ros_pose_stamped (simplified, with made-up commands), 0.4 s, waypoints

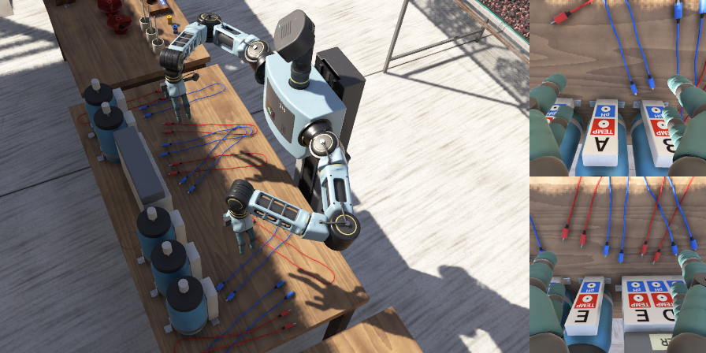R 382 -290 243, 0 0 -100, 0 100 0, 112, tips 19 -66 131, 19 66 131, -19 66 131, -19 -66 131. L 396 293 216, -1 0 -100, -3 100 0, 96, tips 19 56 131, 19 -56 131, -19 -57 131, -19 57 131. Base. Camera 749 1036 1626, -30 -52 -80, -90 44 5
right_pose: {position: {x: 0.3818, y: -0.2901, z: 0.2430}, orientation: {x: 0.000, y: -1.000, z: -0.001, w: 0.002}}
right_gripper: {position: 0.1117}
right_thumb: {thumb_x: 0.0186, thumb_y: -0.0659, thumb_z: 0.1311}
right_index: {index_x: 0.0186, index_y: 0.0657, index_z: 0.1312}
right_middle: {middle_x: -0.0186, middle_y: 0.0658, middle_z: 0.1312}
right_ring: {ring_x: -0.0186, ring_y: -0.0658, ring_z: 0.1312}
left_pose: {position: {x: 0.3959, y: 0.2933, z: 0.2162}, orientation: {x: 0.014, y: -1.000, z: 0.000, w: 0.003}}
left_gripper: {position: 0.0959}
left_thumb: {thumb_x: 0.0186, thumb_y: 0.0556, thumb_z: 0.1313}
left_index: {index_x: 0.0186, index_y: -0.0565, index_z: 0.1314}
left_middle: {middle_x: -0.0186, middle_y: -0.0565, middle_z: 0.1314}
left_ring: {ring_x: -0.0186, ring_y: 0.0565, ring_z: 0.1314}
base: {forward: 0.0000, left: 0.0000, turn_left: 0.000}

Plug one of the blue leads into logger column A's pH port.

right_pose: {position: {x: 0.3824, y: -0.2901, z: 0.2427}, orientation: {x: 0.001, y: -1.000, z: -0.001, w: 0.002}}
right_thumb: {thumb_x: 0.0186, thumb_y: -0.0658, thumb_z: 0.1312}
right_middle: {middle_x: -0.0186, middle_y: 0.0657, middle_z: 0.1312}
right_ring: {ring_x: -0.0186, ring_y: -0.0657, ring_z: 0.1312}
left_pose: {position: {x: 0.4411, y: 0.3169, z: 0.1169}, orientation: {x: 0.130, y: -0.992, z: -0.002, w: 0.001}}
left_gripper: {position: 0.0655}
left_thumb: {thumb_x: 0.0186, thumb_y: 0.0388, thumb_z: 0.1214}
left_index: {index_x: 0.0186, index_y: -0.0402, index_z: 0.1244}
left_middle: {middle_x: -0.0186, middle_y: -0.0402, middle_z: 0.1244}
left_ring: {ring_x: -0.0186, ring_y: 0.0402, ring_z: 0.1244}
base: {forward: 0.0001, left: -0.0001, turn_left: 0.000}
